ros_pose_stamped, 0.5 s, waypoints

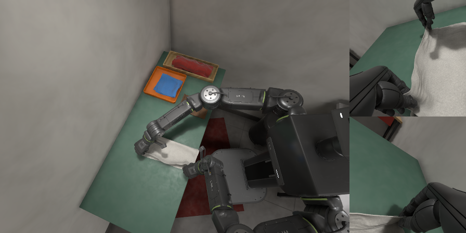R 682 -109 846, 5 3 -100, 84 53 5, 0, tips 11 32 105, 17 41 105, 4 41 106, -10 39 103, -23 40 92. L 448 -21 846, -4 -24 -97, -93 -33 12, 0, tips 14 -35 106, 19 -43 106, 5 -39 105, -10 -38 102, -24 -40 92. Base. Camera 521 89 1783, -2 -39 -92, -100 6 -1
right_pose: {position: {x: 0.6815, y: -0.1092, z: 0.8458}, orientation: {x: 0.483, y: 0.875, z: 0.023, w: 0.014}}
right_gripper: {position: 0.0000}
right_thumb: {thumb_x: 0.0112, thumb_y: 0.0321, thumb_z: 0.1053}
right_index: {index_x: 0.0171, index_y: 0.0411, index_z: 0.1051}
right_middle: {middle_x: 0.0045, middle_y: 0.0406, middle_z: 0.1061}
right_ring: {ring_x: -0.0103, ring_y: 0.0386, ring_z: 0.1025}
right_little: {little_x: -0.0232, little_y: 0.0397, little_z: 0.0915}
left_pose: {position: {x: 0.4484, y: -0.0206, z: 0.8460}, orientation: {x: 0.815, y: -0.566, z: 0.053, w: 0.111}}
left_gripper: {position: 0.0000}
left_thumb: {thumb_x: 0.0141, thumb_y: -0.0354, thumb_z: 0.1057}
left_index: {index_x: 0.0187, index_y: -0.0430, index_z: 0.1058}
left_middle: {middle_x: 0.0046, middle_y: -0.0385, middle_z: 0.1053}
left_ring: {ring_x: -0.0102, ring_y: -0.0380, ring_z: 0.1024}
left_little: {little_x: -0.0236, little_y: -0.0395, little_z: 0.0920}
base: {forward: 0.0000, left: 0.0000, turn_left: 0.000}

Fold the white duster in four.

right_pose: {position: {x: 0.6845, y: -0.1056, z: 0.8384}, orientation: {x: 0.487, y: 0.873, z: 0.024, w: 0.018}}
right_thumb: {thumb_x: 0.0149, thumb_y: 0.0570, thumb_z: 0.0946}
right_index: {index_x: 0.0162, index_y: 0.0277, index_z: 0.0994}
right_middle: {middle_x: 0.0039, middle_y: 0.0327, middle_z: 0.1017}
right_ring: {ring_x: -0.0103, ring_y: 0.0385, ring_z: 0.1025}
right_little: {little_x: -0.0232, little_y: 0.0396, little_z: 0.0915}
left_pose: {position: {x: 0.4502, y: -0.0153, z: 0.8369}, orientation: {x: 0.818, y: -0.562, z: 0.051, w: 0.112}}
left_thumb: {thumb_x: 0.0151, thumb_y: -0.0617, thumb_z: 0.0945}
left_index: {index_x: 0.0158, index_y: -0.0270, index_z: 0.0988}
left_middle: {middle_x: 0.0041, middle_y: -0.0325, middle_z: 0.1016}
left_ring: {ring_x: -0.0102, ring_y: -0.0384, ring_z: 0.1021}
left_little: {little_x: -0.0235, little_y: -0.0395, little_z: 0.0920}
base: {forward: 0.0003, left: -0.0005, turn_left: 0.000}
